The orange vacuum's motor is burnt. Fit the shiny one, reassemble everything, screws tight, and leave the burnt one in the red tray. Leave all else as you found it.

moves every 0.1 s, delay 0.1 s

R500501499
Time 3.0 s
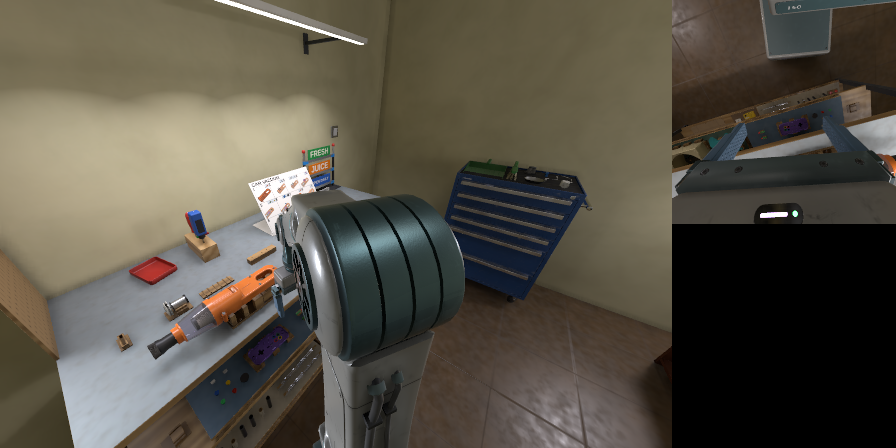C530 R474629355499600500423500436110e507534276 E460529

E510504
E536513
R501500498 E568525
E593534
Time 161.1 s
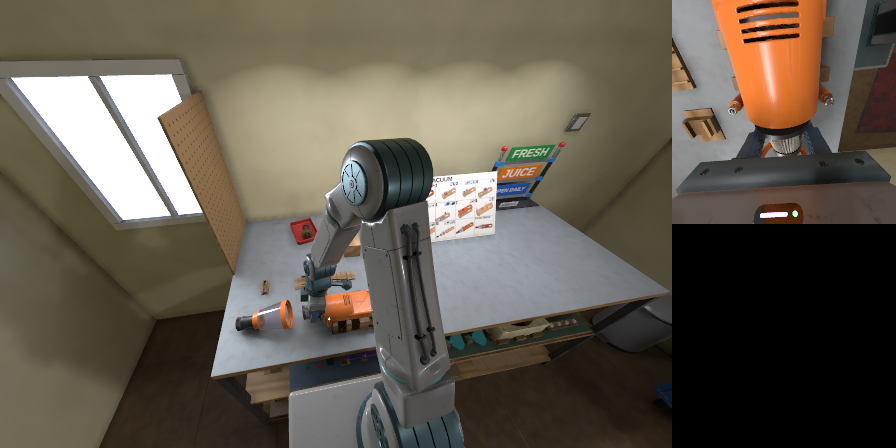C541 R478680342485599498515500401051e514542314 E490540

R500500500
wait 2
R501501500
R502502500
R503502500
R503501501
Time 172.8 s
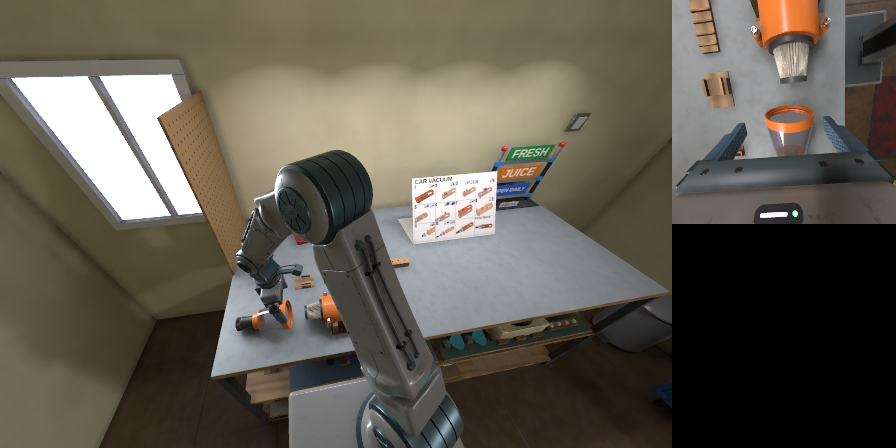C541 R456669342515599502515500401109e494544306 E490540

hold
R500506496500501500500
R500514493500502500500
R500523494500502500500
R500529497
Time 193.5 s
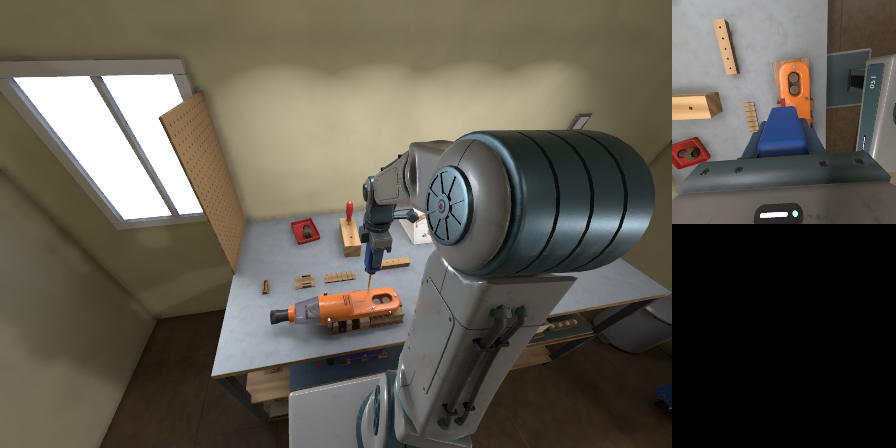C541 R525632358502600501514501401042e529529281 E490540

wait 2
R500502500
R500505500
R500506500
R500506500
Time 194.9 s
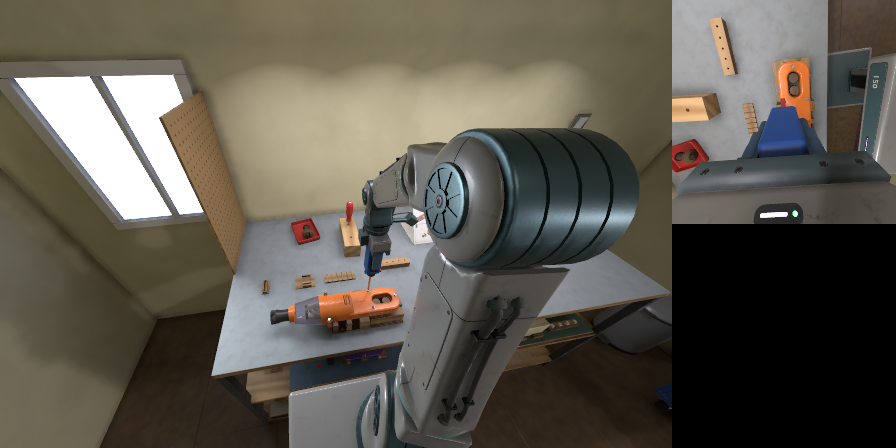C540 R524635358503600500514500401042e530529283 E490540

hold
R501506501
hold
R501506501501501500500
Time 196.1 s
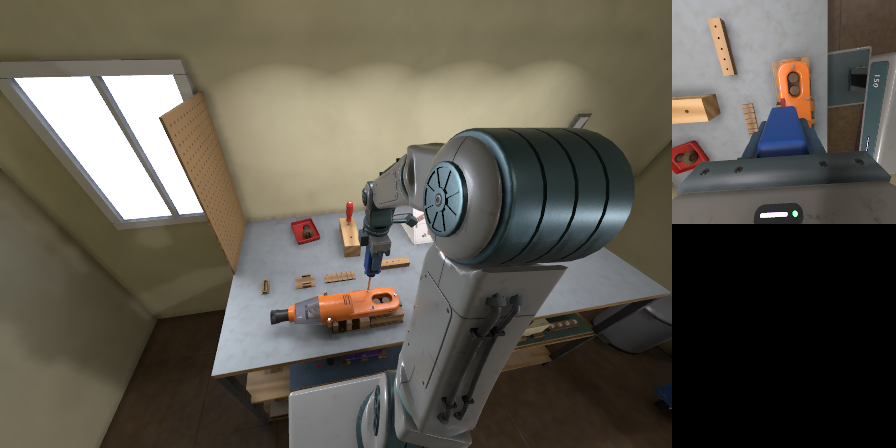C541 R524636358502600500512500401042e530530284 E490540

R501506500
hold
R501506500
R501506500501501500500
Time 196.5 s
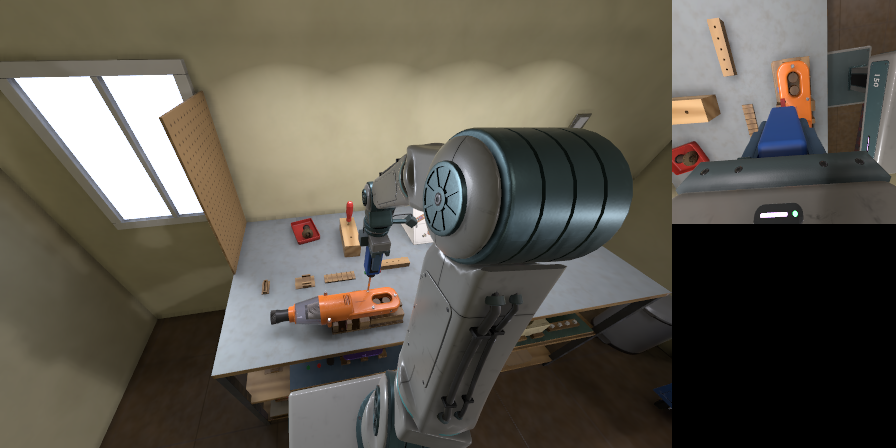C540 R524636358502600500512500401042e530530284 E490540

R501506500
hold
R500506501
hold
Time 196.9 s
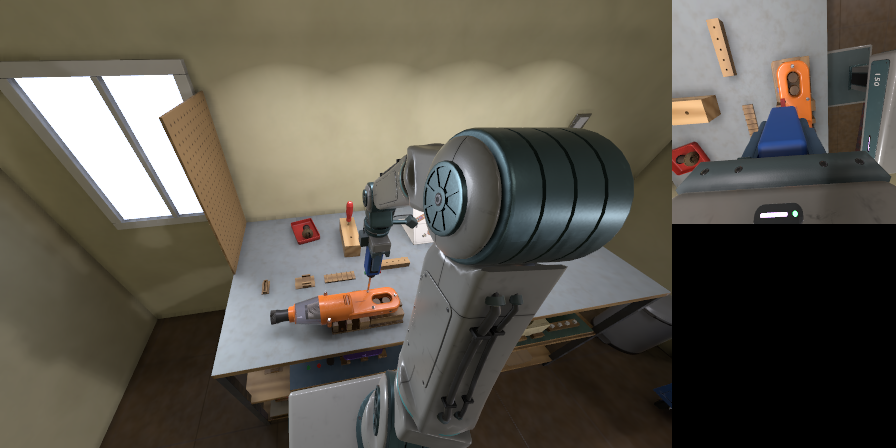C540 R525636358502600500511500401042e530530284 E490540

R501506501
R501506501
R501506500501501499500
hold
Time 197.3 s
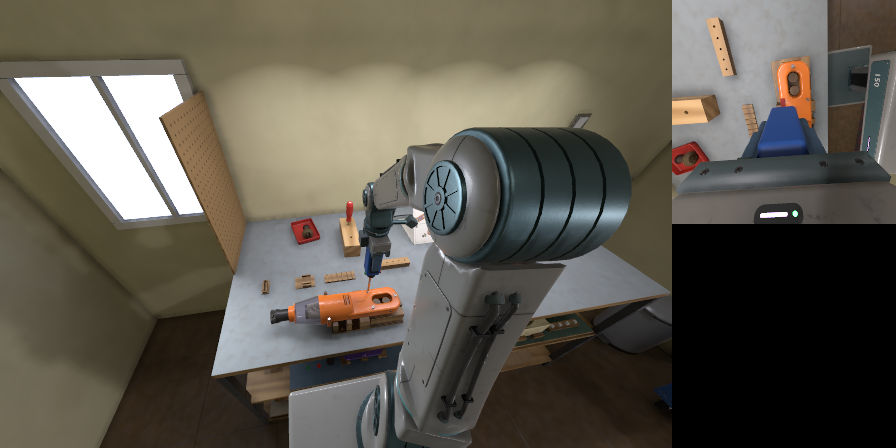C540 R525636358502600500513500401042e530530284 E490540

R500499501500500500500
hold
hold
hold
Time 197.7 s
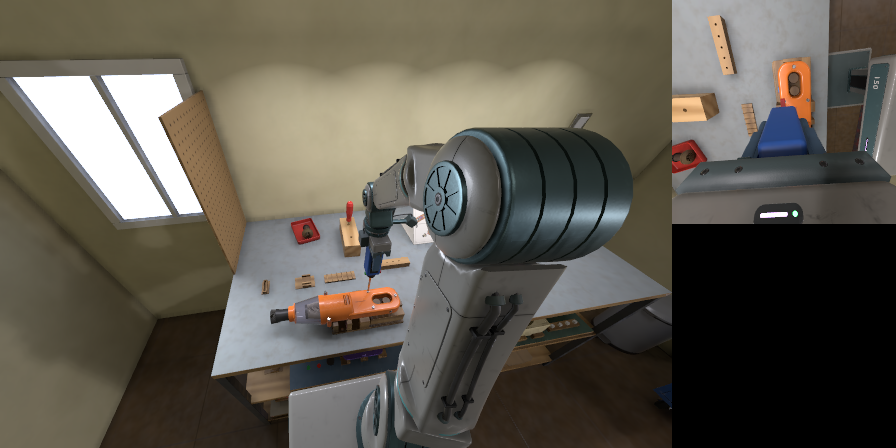C541 R525636358502600500514499401042e530530284 E490540

hold
R500500501500495500500
R500499501500489500500
R500499501501491500500
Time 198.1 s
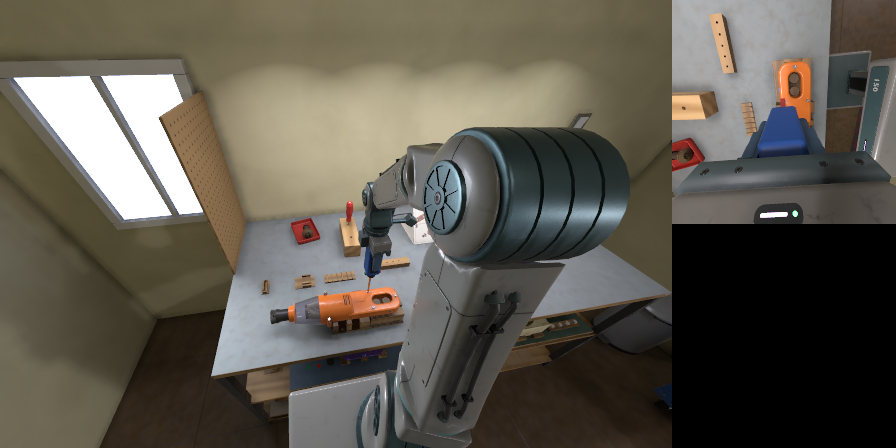C541 R525636358502600500524499403042e530530284 E490540

R500498500
R500495500
R500493500
hold
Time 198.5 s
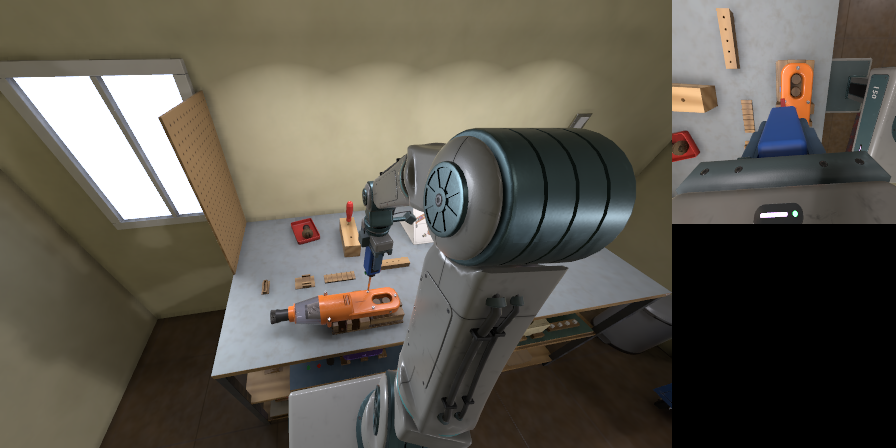C541 R525635358502600501525500403042e530529282 E490540

hold
hold
R498491500
R494483500499498500500
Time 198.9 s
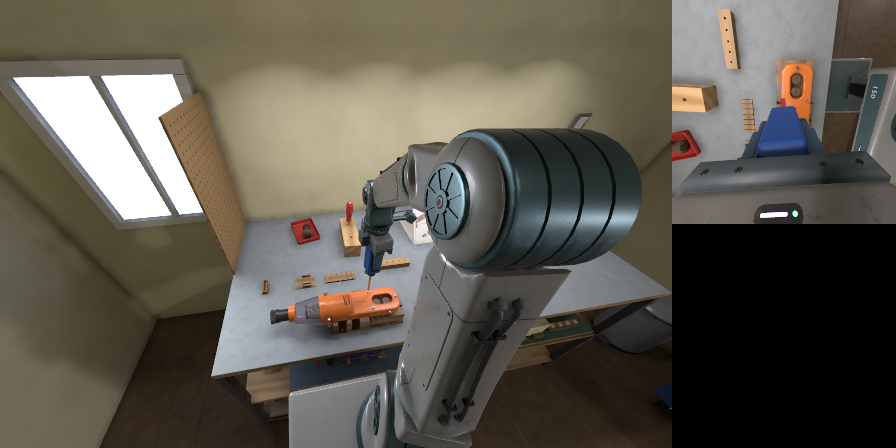C541 R524632358502600501525500403042e529529282 E490540

R481483500499494500500
R467488501498491499500
R454492502497488498500
R446494502497486498500
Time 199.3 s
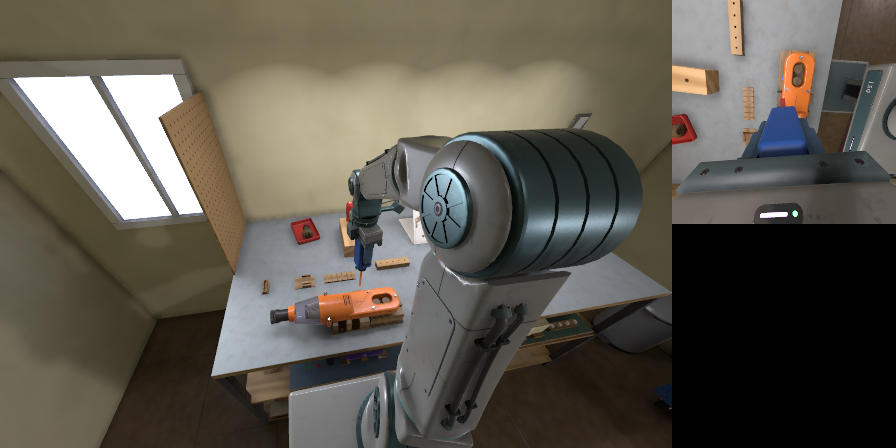C541 R511628358504600498537497407042e528529283 E490540

R443495501497485498500
R445495501497485498500
R453499501497487499500
R464504501498490500500
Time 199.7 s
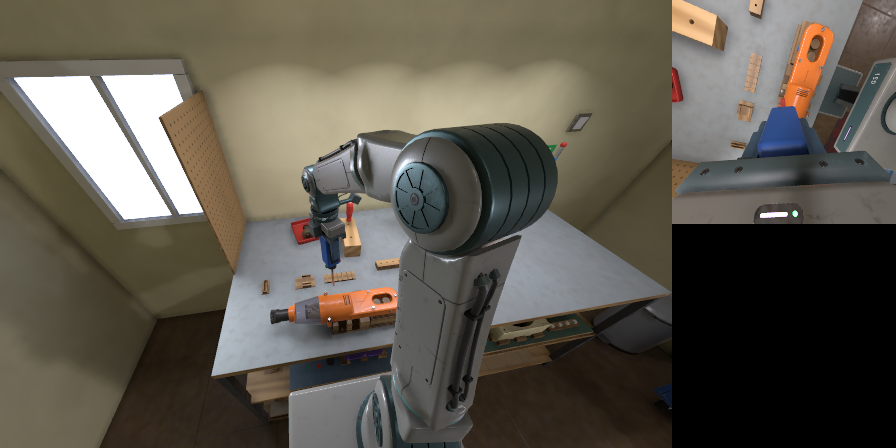C541 R488627358508600495555491417042e524532291 E490540

R480509500499494500500
R493512499
R500509499
hold
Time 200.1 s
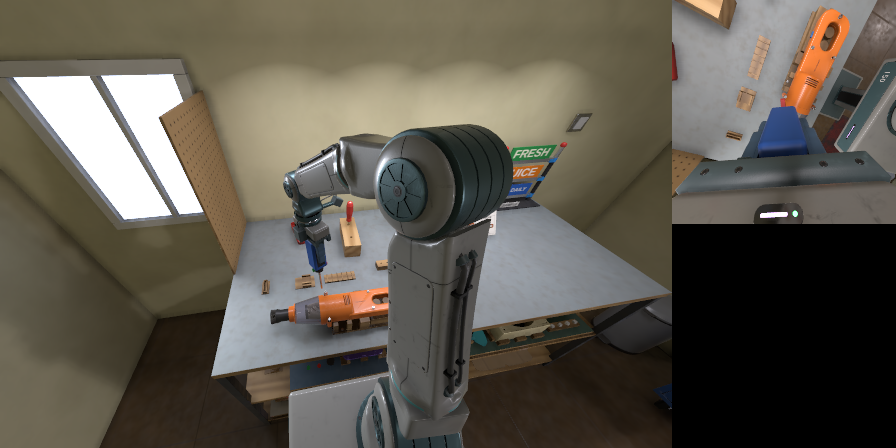C541 R483631358508599494560490420042e522533296 E490540

hold
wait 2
R501499500
R502501500
R504503500
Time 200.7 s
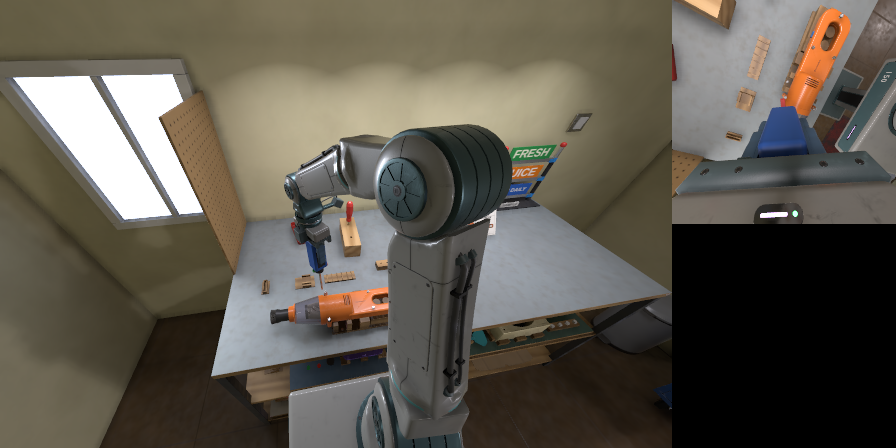C541 R483632358508600494560490420042e522533296 E490540

R505503500
R505503500500499500500
R504503500
R503503500
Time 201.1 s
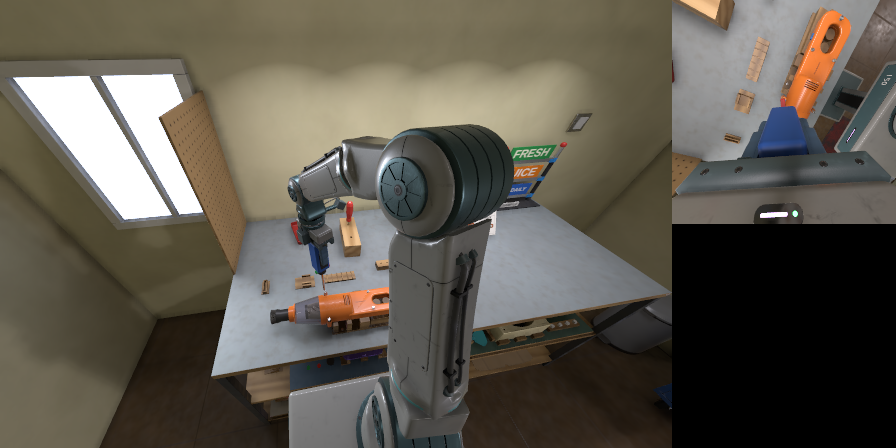C541 R485634358508600494560491421042e523533296 E490540

R502502500
R501502500
hold
R500501500
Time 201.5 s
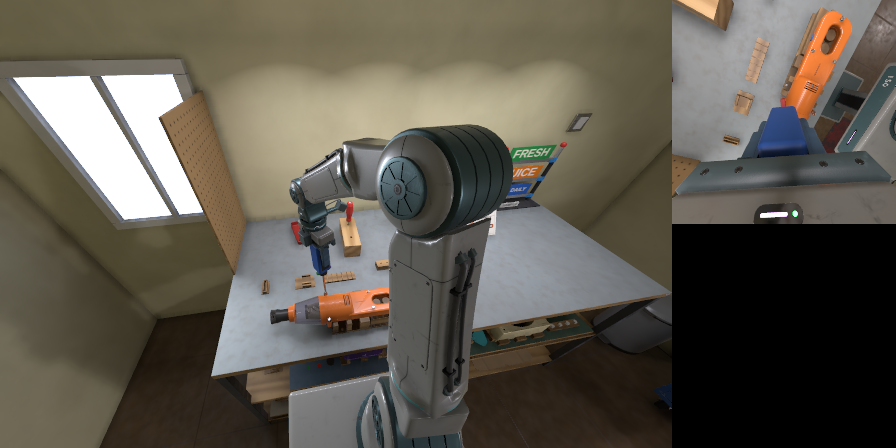C541 R486635358508600494560490421042e523533296 E490540

hold
R500501499
R500501499500500499500
R500499500500500500500
